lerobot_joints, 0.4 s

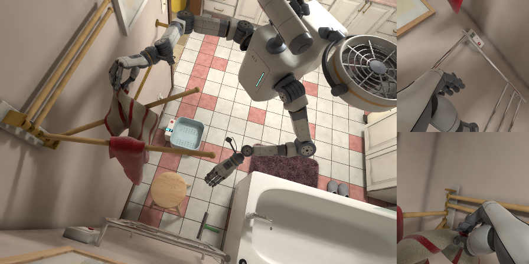R joints 93 37 -75 84 25 -42 87, 678 -99 1608, 72 40 -57, 68 -24 69, 3, tips 17 38 125, 23 56 127, 5 55 127, -12 54 119, -27 49 109. L joints -11 52 -24 111 -29 -39 79, 449 288 1172, 48 12 -87, -87 -6 -49, 70, tips 15 -4 124, 21 -89 126, 4 -89 125, -13 -90 122, -28 -91 109. Torso joints 941. Camera 704 407 2281, -26 -31 -92, -87 49 8
{"right_j1.pos": 93.5, "right_j2.pos": 37.2, "right_j3.pos": -74.8, "right_j4.pos": 83.9, "right_j5.pos": 25.0, "right_j6.pos": -41.7, "right_j7.pos": 87.2, "right_grip.pos": 3, "right_thumb_x.pos": 17.4, "right_thumb_y.pos": 37.5, "right_thumb_z.pos": 124.6, "right_index_x.pos": 22.6, "right_index_y.pos": 55.6, "right_index_z.pos": 127.2, "right_middle_x.pos": 5.5, "right_middle_y.pos": 55.0, "right_middle_z.pos": 127.0, "right_ring_x.pos": -12.3, "right_ring_y.pos": 54.0, "right_ring_z.pos": 119.5, "right_little_x.pos": -27.2, "right_little_y.pos": 49.2, "right_little_z.pos": 109.2, "left_j1.pos": -10.8, "left_j2.pos": 52.4, "left_j3.pos": -24.1, "left_j4.pos": 110.7, "left_j5.pos": -29.0, "left_j6.pos": -39.1, "left_j7.pos": 78.8, "left_grip.pos": 73, "left_thumb_x.pos": 14.9, "left_thumb_y.pos": -4.0, "left_thumb_z.pos": 124.2, "left_index_x.pos": 21.1, "left_index_y.pos": -89.2, "left_index_z.pos": 125.7, "left_middle_x.pos": 4.4, "left_middle_y.pos": -89.3, "left_middle_z.pos": 125.4, "left_ring_x.pos": -12.7, "left_ring_y.pos": -89.7, "left_ring_z.pos": 121.9, "left_little_x.pos": -27.5, "left_little_y.pos": -91.1, "left_little_z.pos": 108.5, "t1.pos": 941.0}

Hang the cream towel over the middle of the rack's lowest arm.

{"right_j1.pos": 85.7, "right_j2.pos": 39.5, "right_j3.pos": -74.4, "right_j4.pos": 86.8, "right_j5.pos": 18.4, "right_j6.pos": -39.9, "right_j7.pos": 93.1, "right_grip.pos": 0, "right_thumb_x.pos": 20.6, "right_thumb_y.pos": 78.2, "right_thumb_z.pos": 102.0, "right_index_x.pos": 18.1, "right_index_y.pos": 27.2, "right_index_z.pos": 113.5, "right_middle_x.pos": 4.6, "right_middle_y.pos": 40.5, "right_middle_z.pos": 119.5, "right_ring_x.pos": -12.2, "right_ring_y.pos": 53.9, "right_ring_z.pos": 119.5, "right_little_x.pos": -27.9, "right_little_y.pos": 49.5, "right_little_z.pos": 109.1, "left_j1.pos": -10.8, "left_j2.pos": 52.0, "left_j3.pos": -24.1, "left_j4.pos": 110.3, "left_j5.pos": -29.4, "left_j6.pos": -38.8, "left_j7.pos": 79.0, "left_grip.pos": 73, "left_thumb_x.pos": 15.0, "left_thumb_y.pos": -3.9, "left_thumb_z.pos": 124.2, "left_index_x.pos": 20.7, "left_index_y.pos": -89.4, "left_index_z.pos": 124.8, "left_middle_x.pos": 4.4, "left_middle_y.pos": -88.6, "left_middle_z.pos": 125.0, "left_ring_x.pos": -12.7, "left_ring_y.pos": -89.9, "left_ring_z.pos": 121.9, "left_little_x.pos": -28.3, "left_little_y.pos": -91.2, "left_little_z.pos": 108.6, "t1.pos": 943.1}
